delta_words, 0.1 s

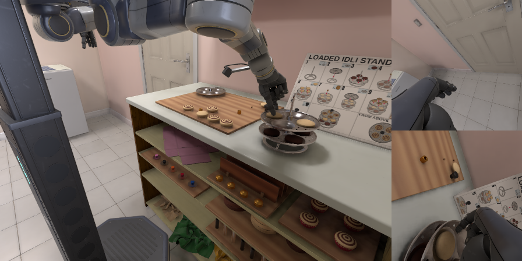R 266 236 649, 34 90 -26, 47 7 88, 37, tips 14 10 125, 15 81 126, 7 44 67, -10 41 60, -21 41 54. L -578 63 1188, 0 100 0, -1 0 -100, 96, tips 15 12 123, 21 -106 124, 4 -106 125, -13 -107 122, -28 -104 102. Base. Camera 1230, 0 44 90, 100 1 0

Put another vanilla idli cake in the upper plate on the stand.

R left 8 up 17 away 4 open 10t500494500i500509500m500500506r500499504l500500503 L right 0 tipaway 0 B500500500
